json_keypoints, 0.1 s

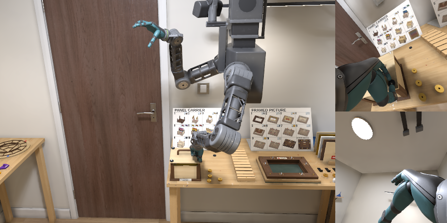R 503 91 834, 53 77 -34, 48 6 88, 96, tips 15 -12 123, 21 106 124, 4 106 125, -13 107 122. L 223 97 132, -5 -1 -100, -30 95 0, 7, tips 18 -31 107, 18 -61 108, 7 -44 65, -10 -43 58. Base. Camera 210 1599 992, 11 -93 -35, -99 -11 -3
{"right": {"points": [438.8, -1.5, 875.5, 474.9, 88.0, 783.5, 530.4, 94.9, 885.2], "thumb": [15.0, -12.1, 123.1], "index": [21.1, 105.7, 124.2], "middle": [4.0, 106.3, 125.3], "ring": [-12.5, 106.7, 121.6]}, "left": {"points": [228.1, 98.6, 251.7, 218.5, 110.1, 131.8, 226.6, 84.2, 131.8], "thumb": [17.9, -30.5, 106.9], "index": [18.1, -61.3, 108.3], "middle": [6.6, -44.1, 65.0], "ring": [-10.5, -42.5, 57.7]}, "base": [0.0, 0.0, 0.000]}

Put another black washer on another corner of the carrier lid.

{"right": {"thumb": [14.9, -12.0, 123.1]}, "left": {"points": [228.1, 98.6, 245.7, 219.6, 106.7, 125.8, 225.6, 87.6, 125.8], "thumb": [17.6, -32.6, 104.6], "index": [19.0, -55.9, 105.9], "middle": [6.6, -44.1, 64.9], "ring": [-10.4, -41.8, 58.3]}, "base": [-0.1, 0.0, 0.000]}
